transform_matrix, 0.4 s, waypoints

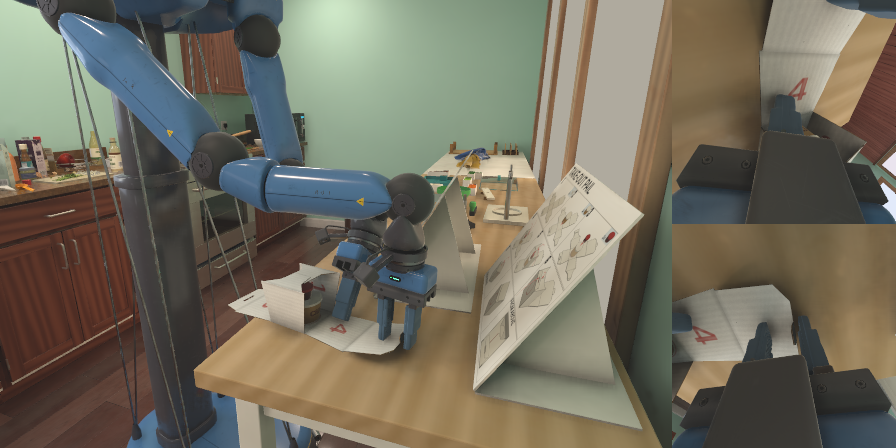R 627 -78 26, -5 0 -100, 100 0 -5, 33. L 502 -49 16, 0 -58 -82, 0 -82 58, 0. Base. Camera 870 -608 376, -54 80 -27, 83 56 -2
right matrix: -0.001 0.999 -0.047 0.627 1.000 0.001 0.002 -0.078 0.002 -0.047 -0.999 0.026; gripper: 0.033
left matrix: 1.000 -0.003 -0.002 0.502 -0.004 -0.818 -0.576 -0.049 0.000 0.576 -0.818 0.016; gripper: 0.000
base: 0.000 0.000 0.000

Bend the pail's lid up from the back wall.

right matrix: 0.008 0.998 -0.056 0.621 1.000 -0.008 0.000 -0.078 -0.001 -0.056 -0.998 0.029
left matrix: 1.000 -0.001 -0.003 0.502 -0.002 -0.821 -0.571 -0.049 -0.002 0.571 -0.821 0.012; gripper: 0.004
